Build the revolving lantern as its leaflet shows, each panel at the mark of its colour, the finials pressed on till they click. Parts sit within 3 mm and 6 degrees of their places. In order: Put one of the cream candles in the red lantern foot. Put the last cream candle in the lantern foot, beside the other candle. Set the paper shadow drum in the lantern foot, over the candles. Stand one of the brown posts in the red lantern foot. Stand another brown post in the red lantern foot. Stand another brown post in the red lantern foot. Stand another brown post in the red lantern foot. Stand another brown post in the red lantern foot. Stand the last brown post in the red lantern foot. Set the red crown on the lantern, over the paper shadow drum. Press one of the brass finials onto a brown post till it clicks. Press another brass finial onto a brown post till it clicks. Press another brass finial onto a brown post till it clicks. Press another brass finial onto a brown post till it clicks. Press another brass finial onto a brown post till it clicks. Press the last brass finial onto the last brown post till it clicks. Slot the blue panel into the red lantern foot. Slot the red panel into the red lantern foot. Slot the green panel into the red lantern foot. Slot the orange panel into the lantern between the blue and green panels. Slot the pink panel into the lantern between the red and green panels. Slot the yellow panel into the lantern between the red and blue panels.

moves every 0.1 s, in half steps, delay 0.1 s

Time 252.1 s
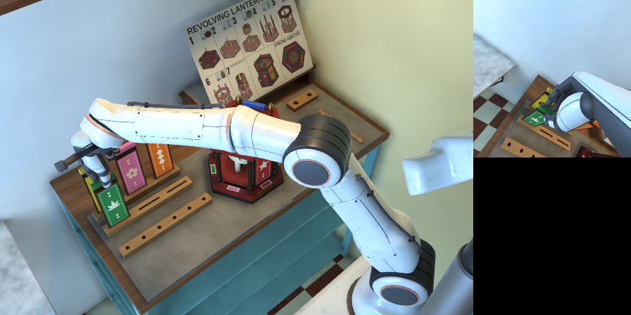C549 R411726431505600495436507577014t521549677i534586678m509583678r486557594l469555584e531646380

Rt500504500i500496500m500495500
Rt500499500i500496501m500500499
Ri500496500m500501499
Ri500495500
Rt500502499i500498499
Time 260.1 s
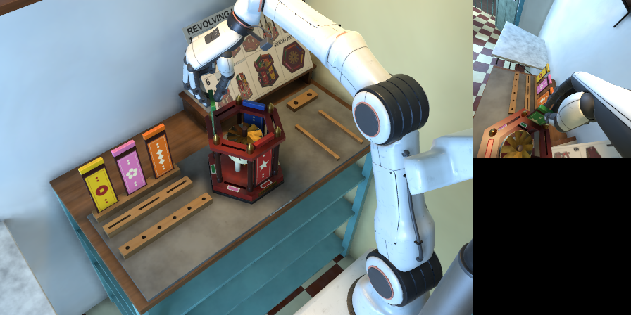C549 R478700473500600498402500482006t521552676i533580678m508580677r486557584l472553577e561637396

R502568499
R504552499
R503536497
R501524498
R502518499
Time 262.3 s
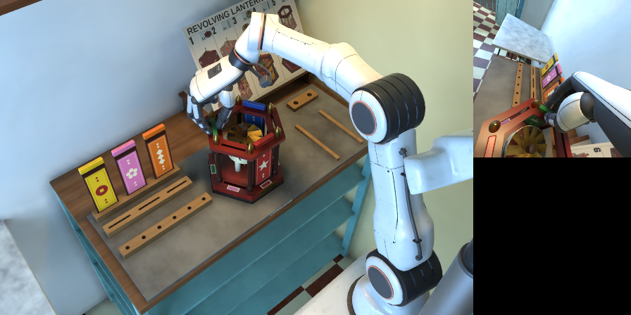C549 R478723473500600499402500482007t521552676i533580678m509580677r486557584l471553578e561638397

Rt500499500i500501500m500501500l501501500
Rt500498500i500502500m500502500
Rt500498500i500502500m500502500l501500500
Rt500495500i500507500m500506500r500500502l501500501
Rt500494500i500508500m500507500r500499503l500500502
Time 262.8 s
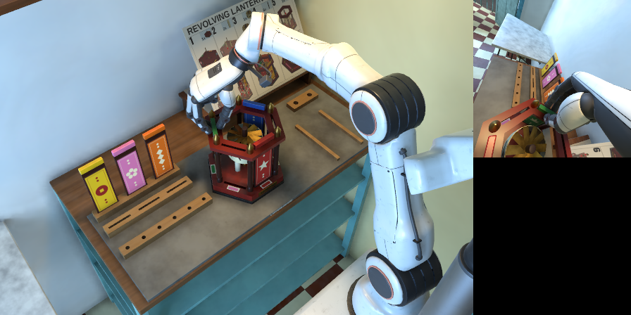C549 R478723473500600499402500482013t521549676i533583678m509583678r486557584l471554577e561638397

Rt501495500
Rr500500503l500501505
Rr500500503
R502494499t500499500m500501500r500500503l500502504
R502476499r500500503
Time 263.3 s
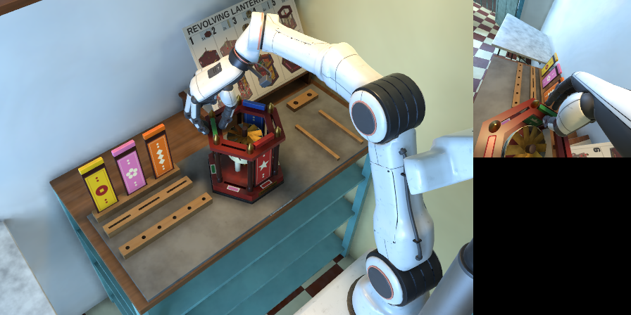C549 R478723473500600499402500482026t521543676i533590678m509590678r486557589l470554583e561638397

R501454498r499500503
R501440498500502500500m500501500r499500503
R495442497500504500500
R483460499499514498500
R468482497499524498500
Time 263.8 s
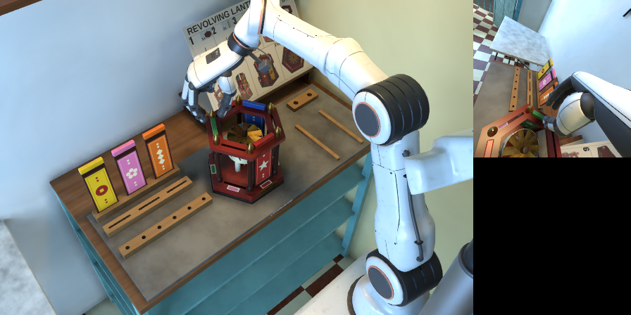C549 R477711473500600499401500485027t521542676i533590678m509591678r486557593l470555584e561637396

R457500496500530500500
R451508496502536499500
R451514498502538499500
R451512498502536499500
R451510498502536499500
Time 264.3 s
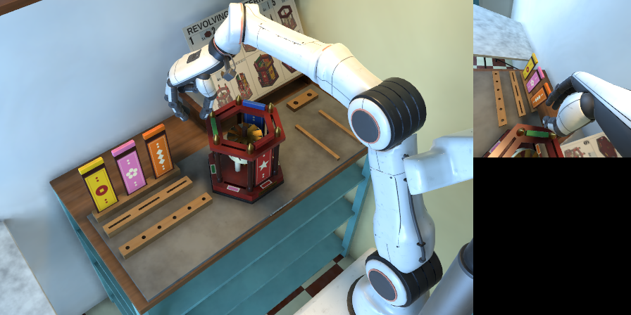C549 R465712473502600498401503516027t521542676i533590678m509591678r486557593l470555584e559636392

R449512497504538499500
R449512497504536501500
R449512497502536501500
R451512498502536499500
R451512498502536499500
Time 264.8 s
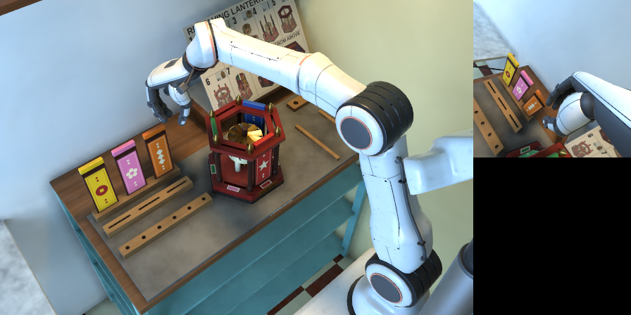C549 R451716473503600497413504549027t521542676i533590678m509591678r486557593l470555584e554637391

R451512496502536499500
R451512498502536499500
R460510498502530499500
R468508499502522499500
R485502498502512499500
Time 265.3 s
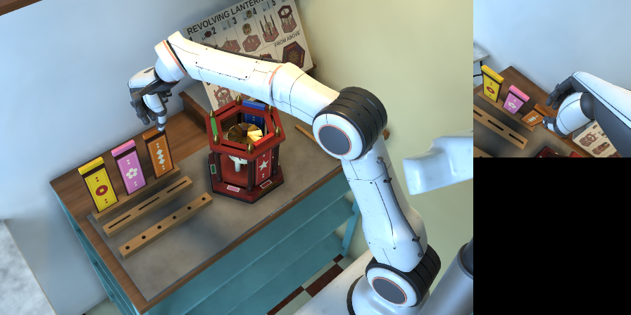C549 R438719473504600496433505574027t521542676i533590678m509591678r486557593l470555584e545641392

R498500499
hold
hold
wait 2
R502498501
hold
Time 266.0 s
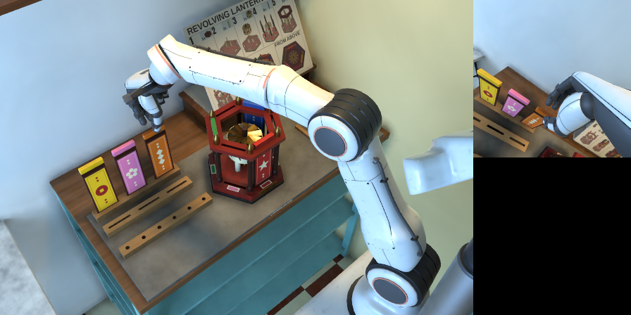C549 R437719473504600497435505576027t521542676i533590678m509591678r486557593l470555584e543642392

R504498501
hold
hold
hold
R502514501
R501530502498502499500
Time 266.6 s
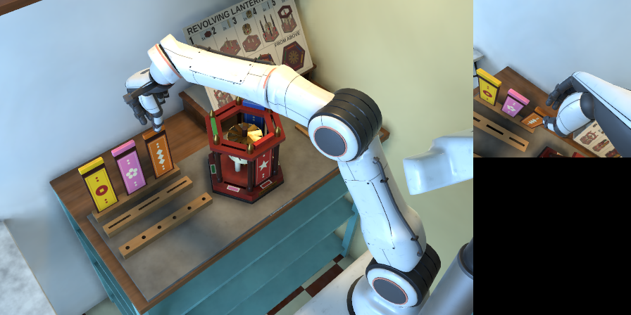C549 R437719473504600497435505576027t521542676i533590678m509591678r486557593l470555584e543642392

R501536502
R502526501498502499500
R504514501
hold
hold
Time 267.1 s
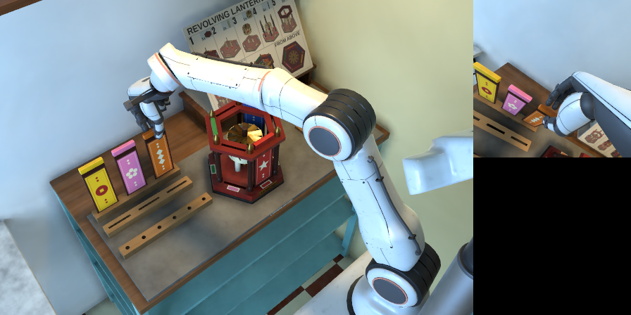C549 R437727473505600495436507577027t521542676i533590678m509591678r486557593l470555584e541644393

hold
Rt500504500i501494499m500496500
hold
Rt500504500i500495500m500496500
Rt500504500i500496500m500496500
Ri500496500m500496500
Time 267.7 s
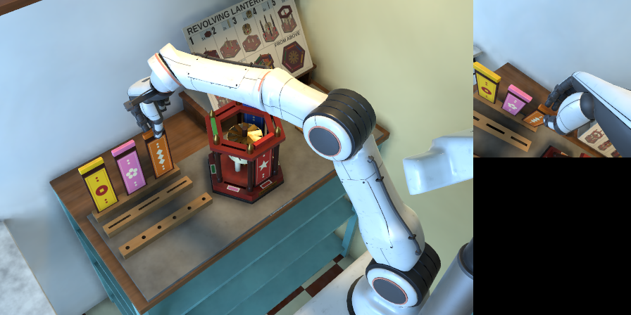C549 R437727473505600495436507577018t521547676i534585678m509587678r486557593l470555584e541644393

Rt500504500i500495500m500496500
Rt500504500i500496500m500495500
Rt500501500i499500500
Rt500499500i500501500m500495500
Rt500502500i500498500m501500500
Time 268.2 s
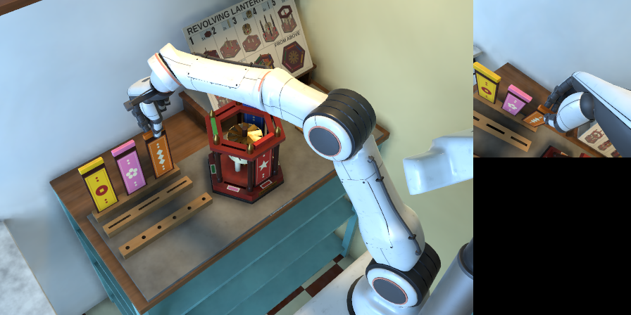C549 R437726473505600495436507577010t522549677i534581678m509581678r486557593l470555584e541644393

Rt501511497i499494498m500497498r500501499l500500498
Rt502520494i498490497m499494496r500500496l501500496
Rt502523492i498489496m499490495l501501496
Ri498489496r500500496l501501496
Rr500501496l501501496
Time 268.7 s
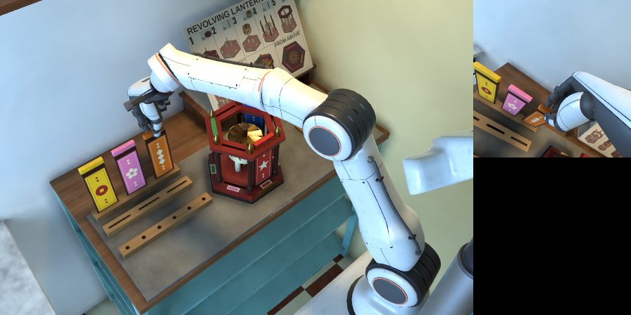C549 R437727473505600495436507577007t522552676i534579678m509580677r486557590l470556580e541644393

Rr500501496
Rr500501496l500501497
Rr500501496l500501497
hold
Rr500501497l502498500
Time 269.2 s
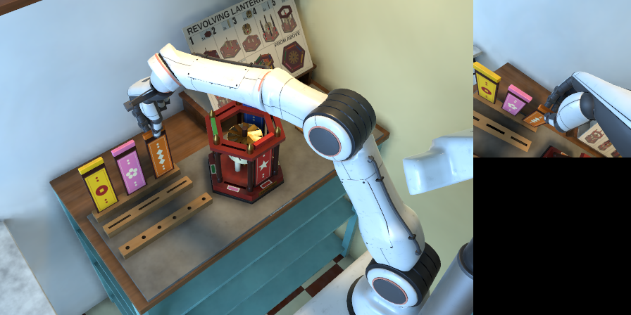C549 R437727473505600495436507577007t522552676i534579678m509580677r486558583l469558575e541644393

hold
hold
Rl501498502
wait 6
R502476499
R501452502
R501434504
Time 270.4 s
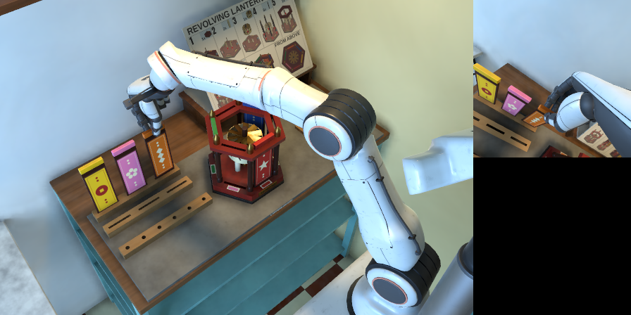C549 R437724473505600495436507577007t521552676i534579678m509580677r486558582l471554576e541644393

R508432506
R524426510
R540420515502500501500
R551414518
R558410520
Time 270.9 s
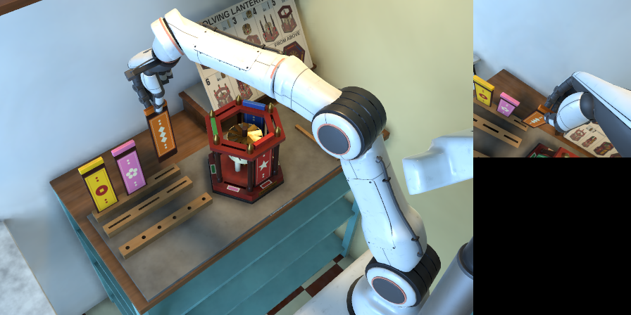C549 R442704476504600496436505577006t521552676i534579678m509580677r486558582l471554576e545641392

R558410520500500500500
R558408520
R558410520502498499500
R558410520502498501500
R558408520
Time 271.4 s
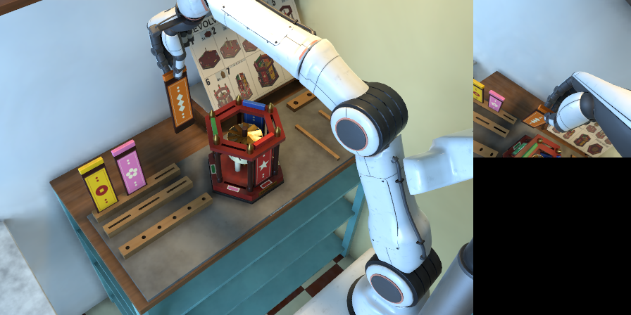C549 R457680482503600498436504576006t521552676i534579678m509580677r486558582l471554576e552638391

R558412520
R563432523502500499500
R570454525
R576486525502500499500
R575512526502500501500
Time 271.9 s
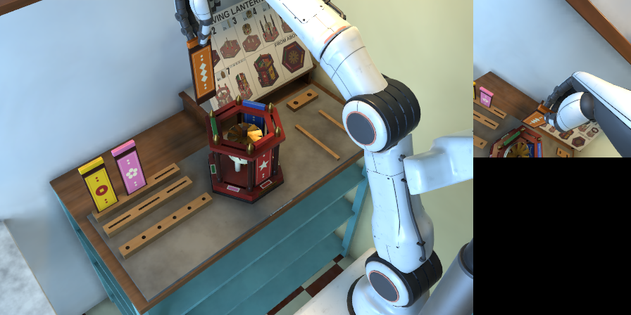C549 R474662488502600499435501576006t521552676i534579678m509580677r486558582l471554576e557637392

R561522521
R542518515
R521510506
R508502500
hold
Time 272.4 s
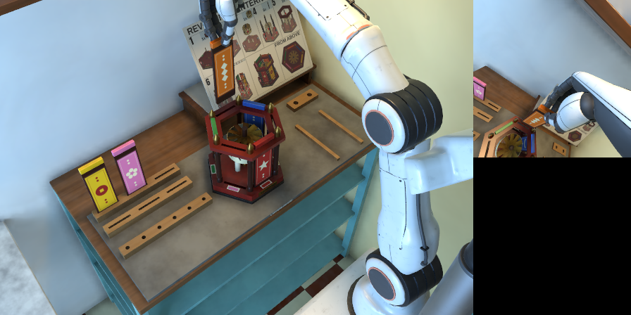C549 R485667493501600500435501576006t521552676i534579678m509580677r486558582l471554576e564634388

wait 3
R501498498
hold
R501498498
hold
hold
R502518499501500502500
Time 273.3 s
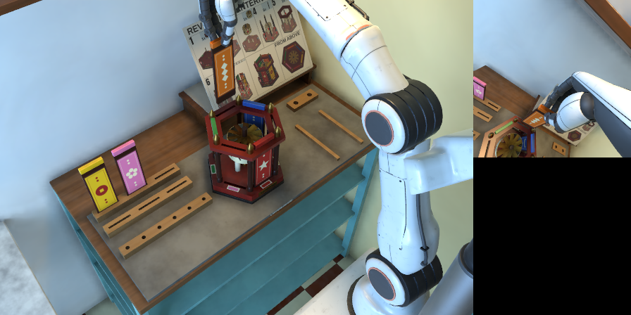C549 R485667492501600500435501576006t521552676i534579678m509580677r486558582l471554576e564634388

R502536499499500504500
R504548499
R504544499
R502534499
R502520499
